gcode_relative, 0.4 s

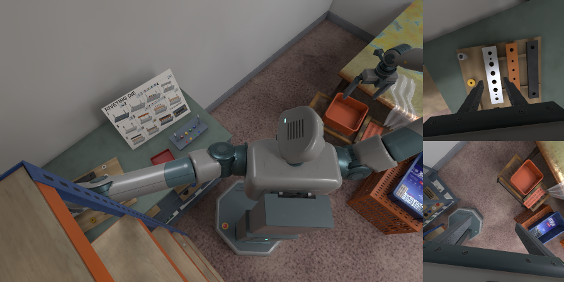R 451 -413 314, 0 0 -100, 0 -100 0, 128. L -62 953 87, 0 -1 -100, 83 56 0, 58. Base. Camera -231 247 1253, 42 4 -91, 4 -100 -3

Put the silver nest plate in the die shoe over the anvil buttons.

T2 G91 G1 X-0.5 Y1.0 Z-31.9 A0.5 B0.5 C0.0 S57.8
